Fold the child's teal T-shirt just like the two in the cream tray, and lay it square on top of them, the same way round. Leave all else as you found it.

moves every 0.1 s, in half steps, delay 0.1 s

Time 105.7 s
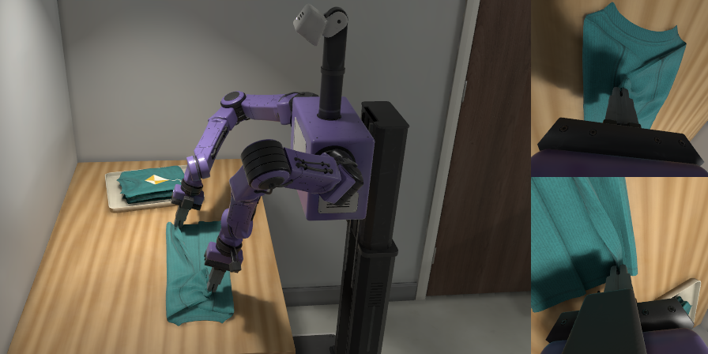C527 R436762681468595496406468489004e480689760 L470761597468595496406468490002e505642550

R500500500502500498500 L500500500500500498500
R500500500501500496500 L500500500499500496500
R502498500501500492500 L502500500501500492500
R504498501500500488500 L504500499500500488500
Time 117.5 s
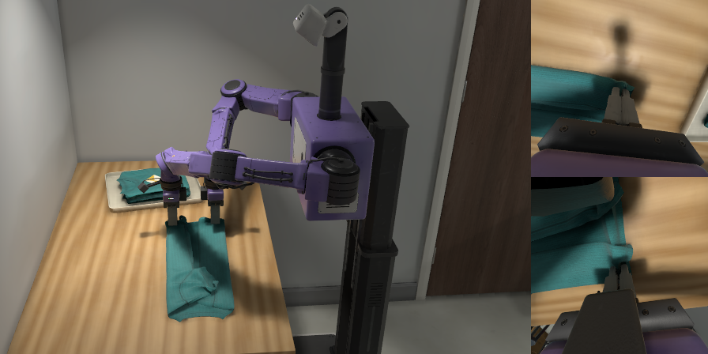C527 R467758682499600499489500599007e480678762 L433758678500600500489500599004e481676615

R502416486 L504416485
R505412477e492454485 L505412477
R508410467e487454475 L506410467
R509410459e484452470 L507410459
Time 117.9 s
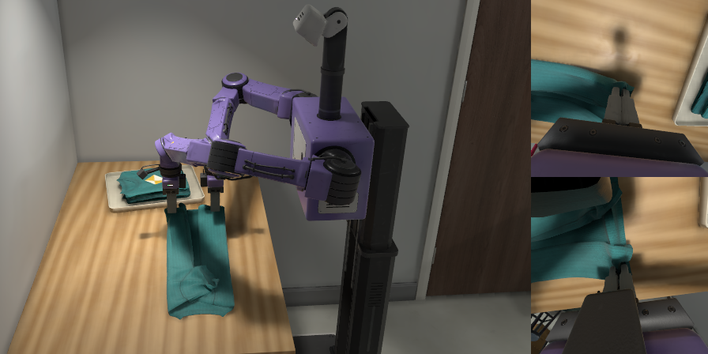C527 R467745681499600500489500599007e480671762 L433745676500600500489500599004e480667611

R508412449e478452456 L508412449502500500500
R509414440 L509414440504500499500
R509418432502500500500 L509418432506500499500e509450414
R513424426504500499500 L512426424506500499500
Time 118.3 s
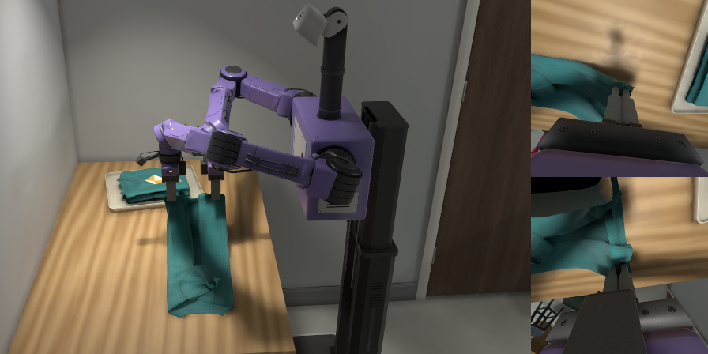C527 R468731673500600500489500599007e477664756 L434731669499600501489499599004e481656601

R512432420506500499500 L512432418508500499500
R513442416506500499500e478450406 L513442414508500501500
R513452414506500501500e480460404 L513452414510500501500
R513462414506500501500e484468403 L513464414512500500500
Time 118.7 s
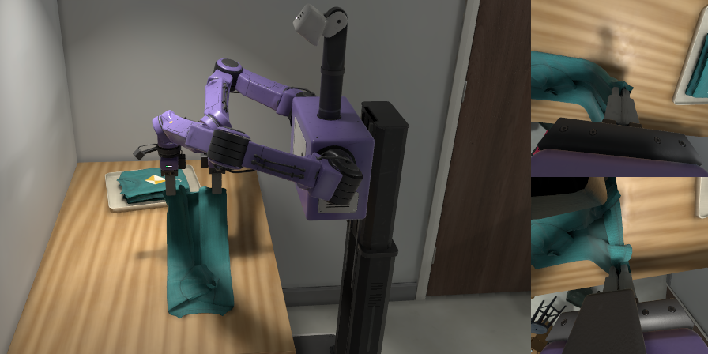C527 R470719661500600503489497599007e473654743 L436719657499600505489495599004e484649586

R514474418e488474409 L512474420510500501500
R511484426504500501500e493480416 L511484426508500499500
R508492438e495490432 L510492438506500499500
R508496453 L508496453506500499500
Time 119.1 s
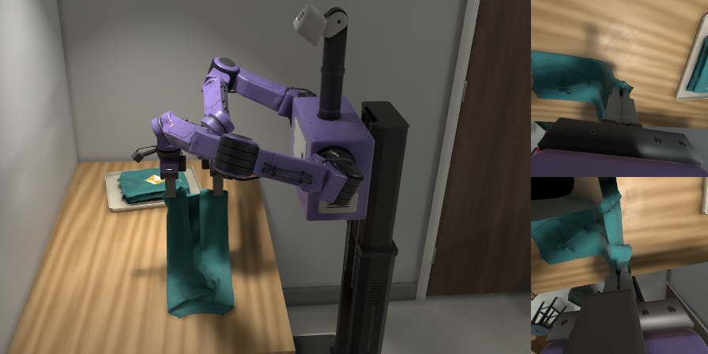C527 R472714648499600506489494599007e470649728 L438714644498599511489489599004e488647571

R504498471500500500500 L504498471
L502500486
R501500496
hold
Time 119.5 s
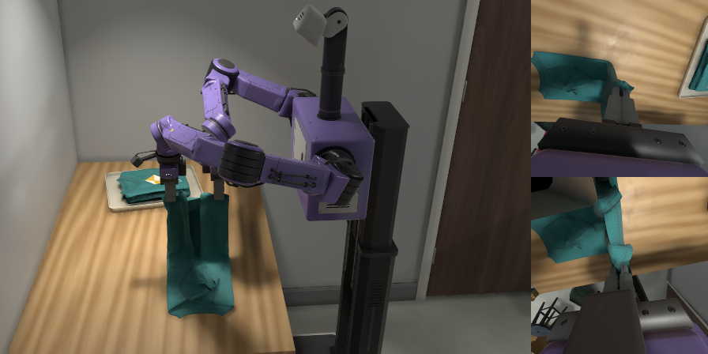C527 R473714641499600507489493599007e470649721 L439714637498599514489486598004e491648564

hold
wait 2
R500500502 L500500502
L499500504500502500500 B500500502
R499500504 B500500504
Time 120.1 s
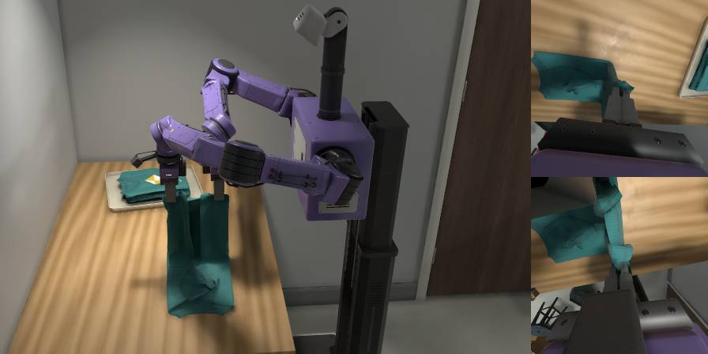C527 R473714641499600507489493599007e470649721 L439714637498599514489486598004e491648564

R499500504 L499500506 B500500507
R499500506500502500500 L499500506 B500500509
R499500508 L499500510500502500500 B500500512
R499500510500504500500 L498498514500504500500 B500500513
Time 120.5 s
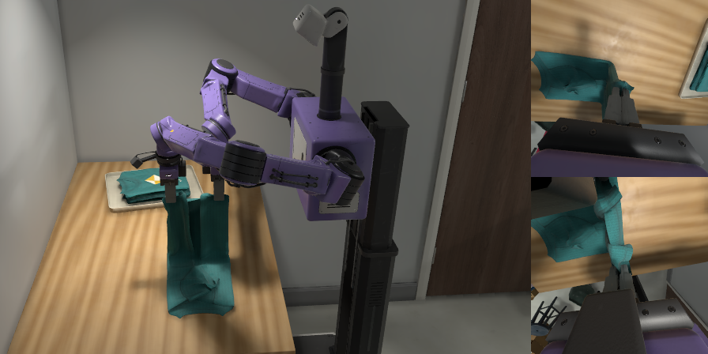C527 R473714641499600507487493599007e469649720 L439714636498599514488486598004e492648564

R498498514500504500500 L497498521500506500500 B500500515
R496498519500506500500 L495498527500506502500 B500500517
R495498523500508500500 L496500531502508502500 B500500519
R495500525500508500500 L494500533502508502500 B500500520
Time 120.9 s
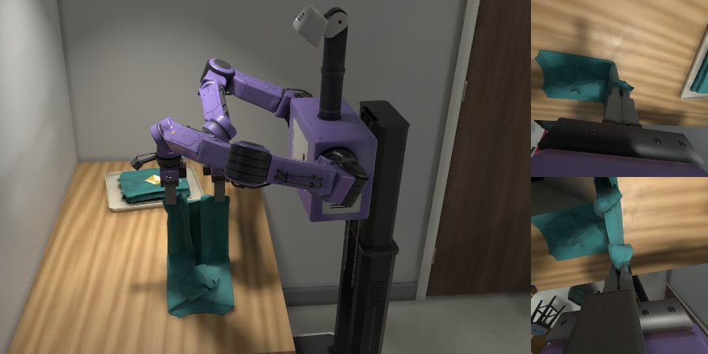C527 R473714639499600507485493599007e467648718 L440714634498599513486487598004e495648564

R495500527502508500500 L493500537502508500500 B500500521
R494500529502510500500e500504528 L491500541500510500500 B500500522
R494500531500510500500e500504532 L492500545500510500500 B500500523
R492500535500512500500 L492500547500510500500 B500500524
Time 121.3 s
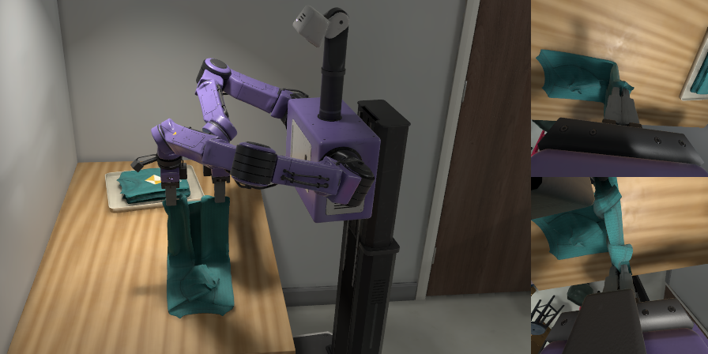C527 R474714638499600507484493599007e464647716 L440714632498599514485486598004e498648564

R492500535500512500500 L490500550500510500500e479512537 B500500525
R493500537500512500500 L490500552500512500500 B500500525
R493500537500512500500 L490500552500512502500 B500500525
R493500539500512500500 L489500554500514502500 B500500525
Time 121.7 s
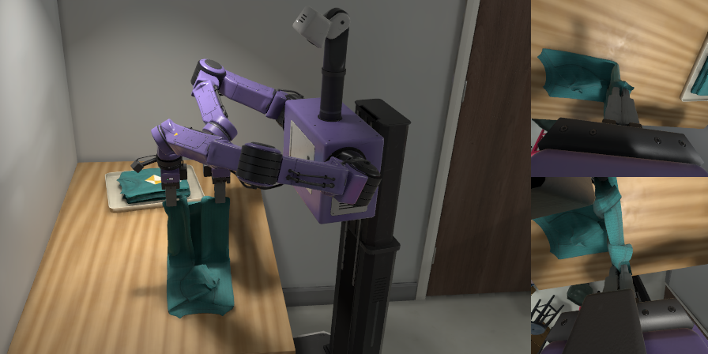C527 R474714637499600507484493598007e460647715 L440714631498599514484486598004e501650566

R491500539500512500500 L489500554500512500500 B500500525
R493500539502512500500e503500540 L489498556500512500500 B500500524
R491498539502512500500e501506540 L489498554502512500500 B500500523
R493498539502512500500e503502540 L491500554502512500500 B500500523
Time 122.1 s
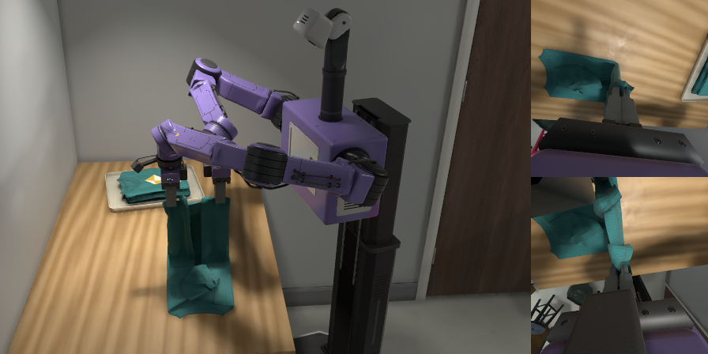C527 R474714637499600506484493598007e456647714 L440714631498599513484486598004e504651569

R493500537500512500500e503502542 L490500552502512500500 B500500522
R492500535500512500500e505500540 L490500550500512500500 B500500521
R492500535500512500500e505502538 L490500550500512502500 B500500519
R492500533500510500500 L492500547500512502500 B500500517
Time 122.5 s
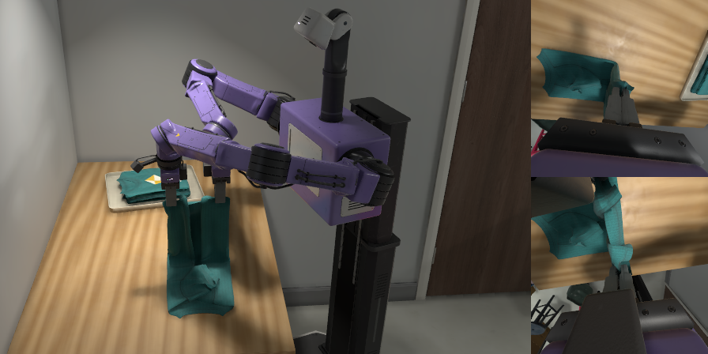C527 R474714637499600507484493598007e453647714 L440714631498599514484486598004e507652572

R494500533500510500500 L492500545500510502500 B500500515
R494500529500510500500 L493500541500510500500 B500500514
R495498527500508500500 L493500537500508500500 B500500512
R495500523500508500500 L494500533500508500500 B500500510
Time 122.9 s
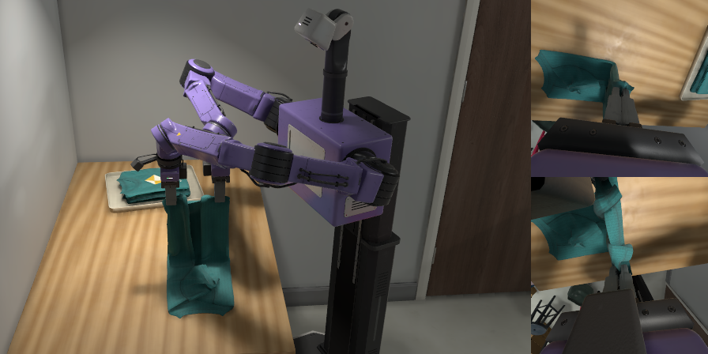C527 R474714638499600507485493599007e451648715 L440714633498599514486486598004e508654576

R497500521 L496500529500506500500 B500500508
R496500517500506500500 L495498523500506500500 B500500506
R498500514 L497500521
R498500512502504500500 L496500517500504500500
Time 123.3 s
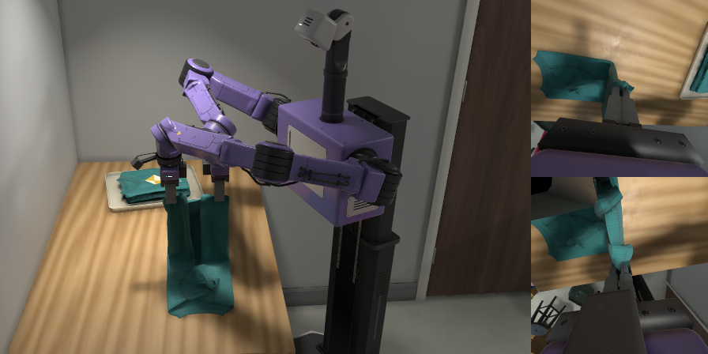C527 R473714640499600506487493599007e451647716 L440714635498599514487486598004e509654579

R499500510 L498500514
R499498508500502500500 L499500510
R499498504500502500500 L499498506500502500500
L500500502
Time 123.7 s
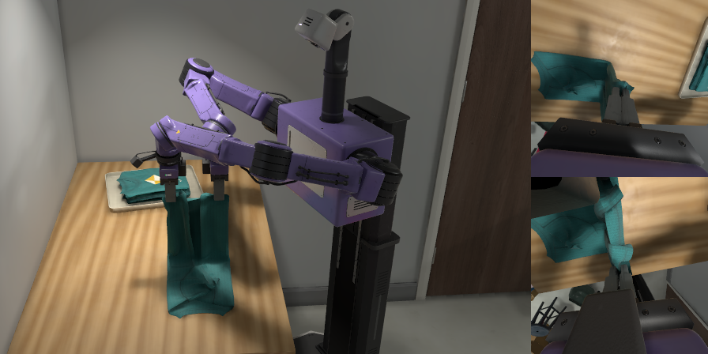C527 R473714641499600507488493599007e451647718 L439714637498599514489486598004e508655581

R500500500
hold
hold
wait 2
Le503488506
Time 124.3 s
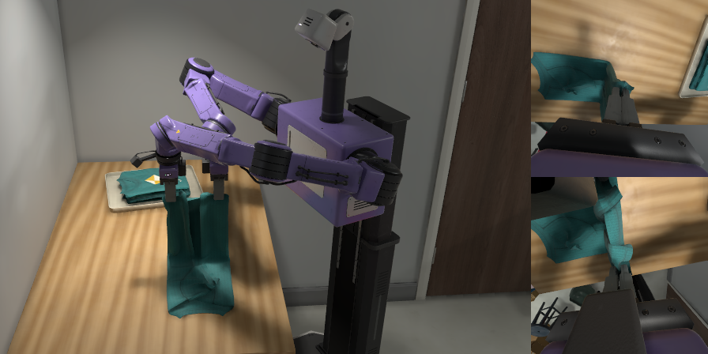C527 R473714642499600507489493599007e451647718 L439714638499599514489486598004e508655582

Le505476511
R501500494 L501498494
R503500479502500500500 L503498477504500501500
R507500459504500501500 L507500457506500501500e515480462
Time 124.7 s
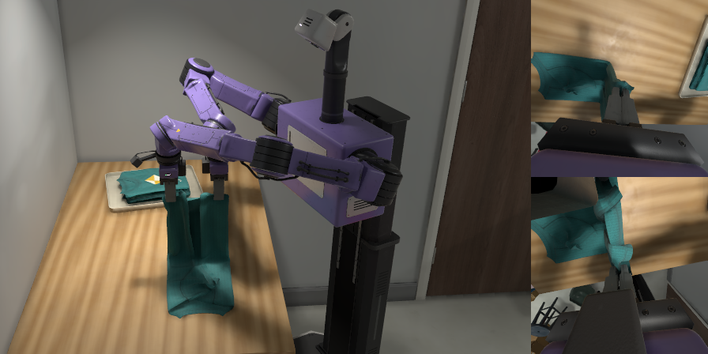C527 R473714641499600507489493599007e451647718 L439714637499599513489486599004e509652583

R510502434508500501500 L507502433510500501500e523482441
R513506416510500503500 L511506416512500500500e527490426
R516514403510500503500 L514514403514500500500
R515522399510500503500e512502371 L517522399516500502500
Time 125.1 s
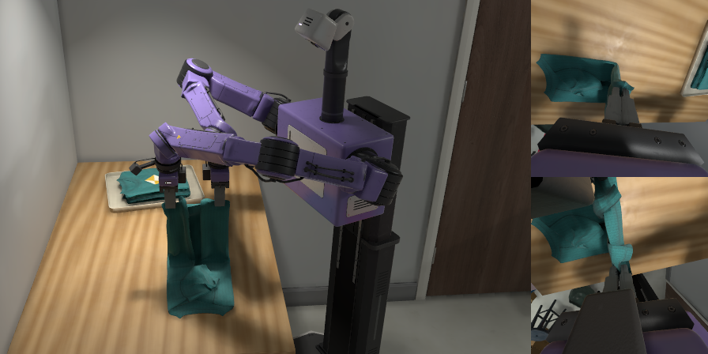C527 R474714631499599512489488599007e451645706 L440714627498598519489481598004e512650575

R515534397510500501500e516514371 L517534397518500502500
R515544397512500500500e520526372 L517544397518500502500
R516556401512500500500e526536376 L516556401518500502500
R514566405510498503500e531544381 L514566405518500502500
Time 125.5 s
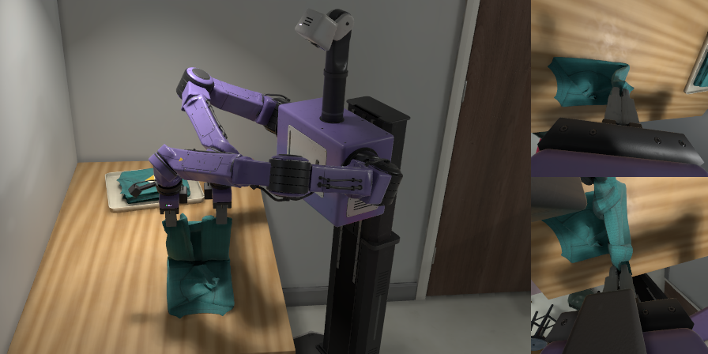C527 R477720615498598519489481598007e453646685 L443720611497596528490472595004e518653560

R513576414510498503500e534554391 L513576414516500502500
R512582422510498503500e536560401 L512582424514500500500
R512588434510500503500e537566411 L512588434512498500500
R511590444510500501500e538568421 L509588444512498500500
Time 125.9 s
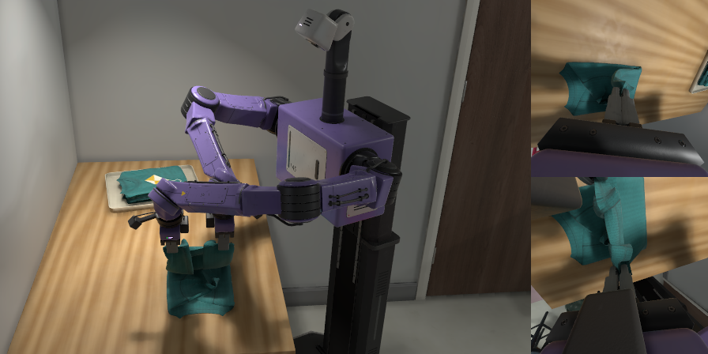C527 R479732601497597526489474596007e458653667 L445732597496593537490463592004e523662549

R508590455508500501500e534566437 L508588455512498502500e521568475
R506586465506500501500e532564448 L508584465510500503500e516568480
R503580473504500501500e527560458 L507580475508500503500
R502572482504500501500e524554467 L504572481508500501500
